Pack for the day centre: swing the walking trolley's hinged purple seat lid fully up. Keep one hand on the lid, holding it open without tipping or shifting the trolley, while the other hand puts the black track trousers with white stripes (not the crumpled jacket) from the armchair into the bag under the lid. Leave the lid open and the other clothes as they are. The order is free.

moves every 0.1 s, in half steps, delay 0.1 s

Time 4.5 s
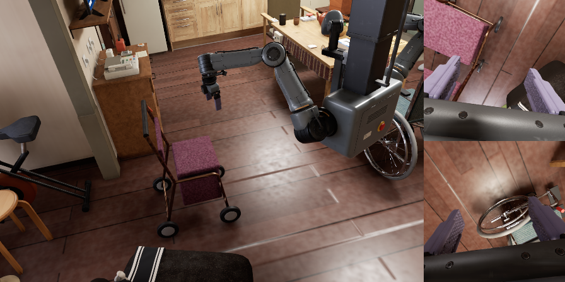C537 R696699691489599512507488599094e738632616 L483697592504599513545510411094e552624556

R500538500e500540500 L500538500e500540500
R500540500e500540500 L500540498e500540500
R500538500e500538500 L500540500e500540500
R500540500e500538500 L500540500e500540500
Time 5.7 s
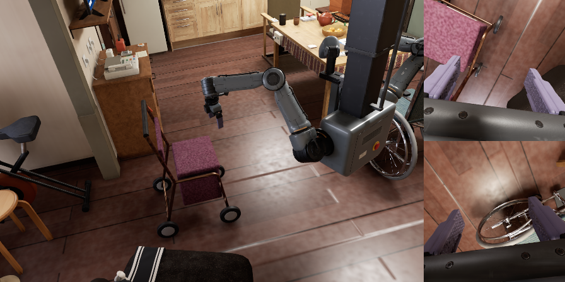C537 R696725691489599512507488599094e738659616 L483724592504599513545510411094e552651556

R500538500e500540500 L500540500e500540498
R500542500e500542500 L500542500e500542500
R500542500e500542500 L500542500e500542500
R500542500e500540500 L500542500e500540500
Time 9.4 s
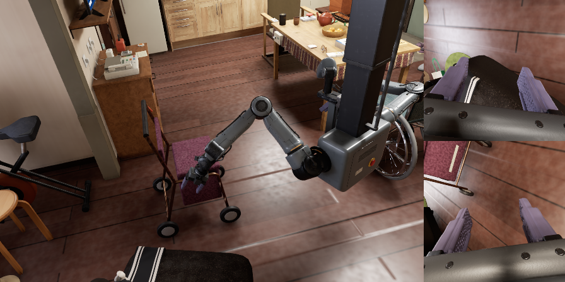C537 R651782690429571505555550568070e753726631 L442783529449586501585551510073e538687560

R460532501490518518500 L471524451516470506500
R462530503490518518500 L473522450516468506500
R462532503490520520500 L471522453516468506500
R462532503490520520500 L473522452518470504500
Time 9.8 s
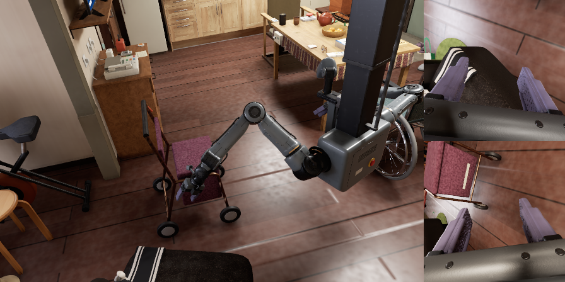C537 R642789691421560511555562555070e753730632 L436788518445584499578551536073e530689553

R462530503490518518500 L473520452518472504500
R460532501490518518500 L473518452518470504500
R460532501490518520500 L473520454518470504500e471508453
R462530503488518520500 L473520454518470504500e473508450
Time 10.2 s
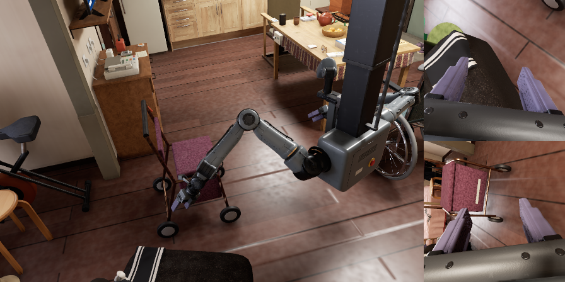C537 R633796691415549518552574542070e751735636 L430793508444583498565546560073e522692544

R464530503488518518500 L473520454518470504500e473512454
R462532503490518518500 L473520454518470504500e475514456
R462532505490520520500 L473522452518470506500e475516454
R462530503490520520500 L475520454518470506500e477516454
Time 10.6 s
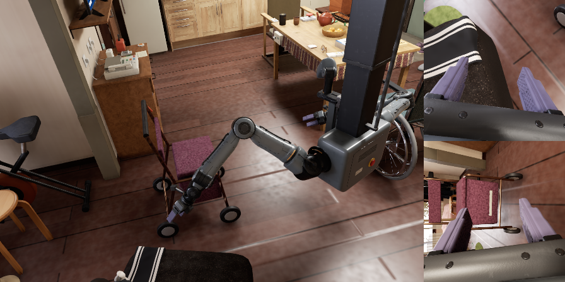C537 R625804692412538526545584529070e748744640 L424798498442581496548538579073e516695533

R464532501490518518500 L475520452518470504500e479516452
R464532503490518518500 L473520454518472504500e481520452
R464532503490518520500 L473520454516472504500e481522452
R462530503490518520500 L473520452518470504500
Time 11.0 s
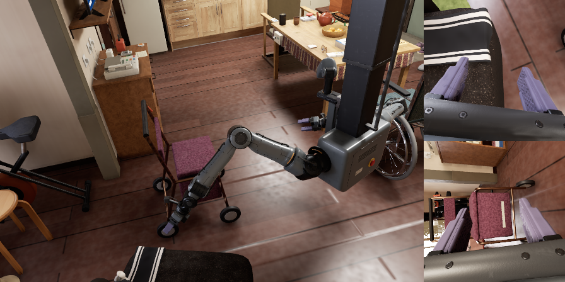C537 R617810693411528537535592516070e743756643 L418803487441580494527527592073e511699523

R462532503488518518500 L475520452518470504500
R464532503488518518500 L475522452518470504500
R464532505490518520500 L473520454518470504500
R464530505490518520500 L475520454518470504500
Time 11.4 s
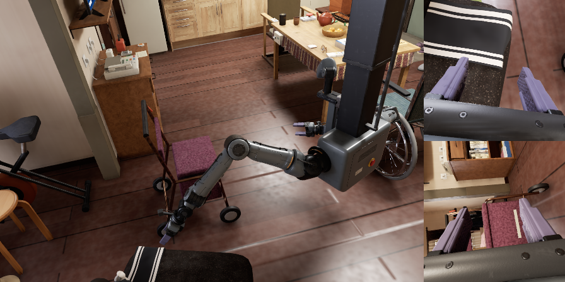C537 R609817693413518547522597504070e736770645 L412807477441580492504513599073e507704512

R470528503490516516500 L477516460514474504500
R476522500492514512500 L481514466512480504500
R482518502494512510500 L488512476510484502500
R486512502496508508500 L494510482506488502500
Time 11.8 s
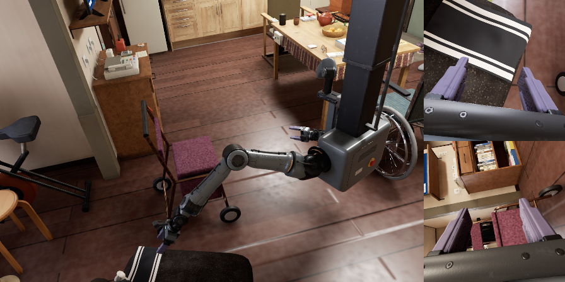C537 R602823694418511556510599495070e727785643 L407811468441580489484501599073e505712502

L496504492
L498502498502498500500
L500500502
hold
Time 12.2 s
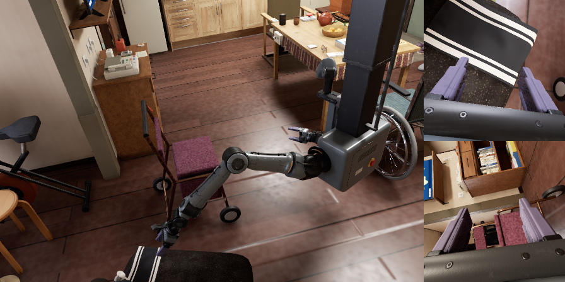C537 R601824694419510557508599494070e726787642 L406812467441580489481500598073e505713501

L498500500
L486510496
L472522494
L460536493498498500500
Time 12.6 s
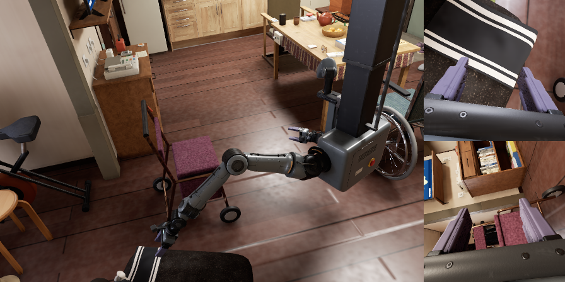C537 R601824694419510557508599494070e726787642 L404813466441580489481500598073e504714500

L452544491
L460550489500498502500e486588492
L472552490e490586502
L486548496e494566504
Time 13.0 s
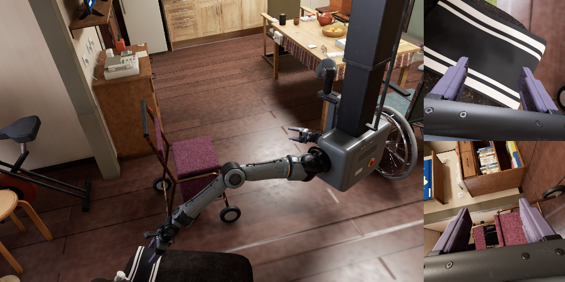C537 R601824694419510557508599494070e726787642 L394825464441579487480500598073e500736498

L496538500e496546502
R500502500 L500524502e498528506
L500514500e500516502
L500510500500500500497
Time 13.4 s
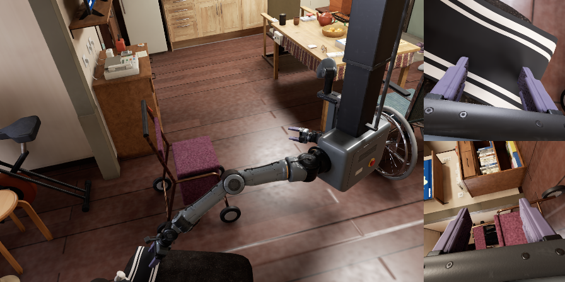C537 R601824694419510557508599494070e726787642 L394830464440579488480500598073e500742498

hold
hold
hold
hold
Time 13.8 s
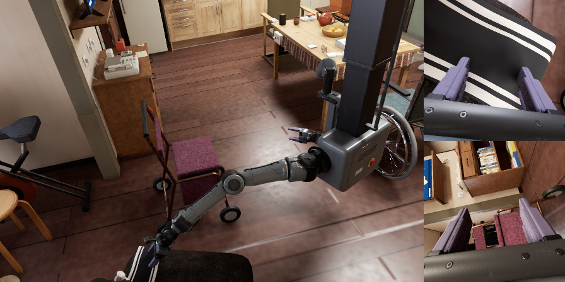C537 R601824694419510557508599494070e726787642 L393830464440579488480500598070e500742498

hold
L504510502500498498490
L504510502500498498490
L504510500500500500490
